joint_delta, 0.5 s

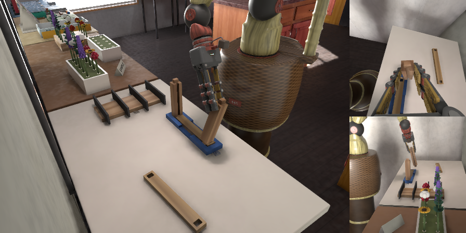R joints 7 26 -8 143 79 30 13, 483 81 200, 25 47 -85, 97 -13 21, 35. Torso joints 303. Base. Camera 1081 458 628, -60 -57 -56, -66 75 -4

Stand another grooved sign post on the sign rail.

R602541508472421612593465
